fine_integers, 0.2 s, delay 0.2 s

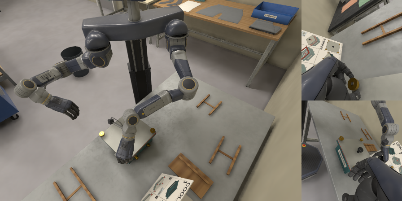R 267 -435 242, 0 -1 -100, 26 97 -1, 40, tips 15 19 124, 21 74 126, 4 74 125, -13 75 122, -28 76 109. L 529 -189 124, 0 0 -100, -85 53 0, 19, tips 14 -23 124, 15 -71 126, 7 -43 72, -10 -41 63, -22 -39 57. Base. Camera 857 -85 916, -64 10 -76, 22 97 -5
26669,-43479,24188,-4148,-31137,92,3972,1503,1921,12438,2133,7423,12564,429,7362,12539,-1302,7466,12205,-2756,7614,10932,52937,-18878,12395,-15163,27508,59,1923,1444,-2267,12401,1529,-7107,12561,669,-4273,7174,-964,-4089,6253,-2187,-3949,5677,0,0,0

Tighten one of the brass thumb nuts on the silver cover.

26666,-43498,24180,-4149,-31139,86,3977,1515,1899,12439,2128,7369,12560,432,7349,12533,-1299,7472,12201,-2797,7657,10926,53231,-18402,12425,-15163,27503,61,1904,1460,-2264,12403,1525,-7065,12561,667,-4344,7314,-963,-4103,6535,-2175,-3978,5823,-18,-3,-2
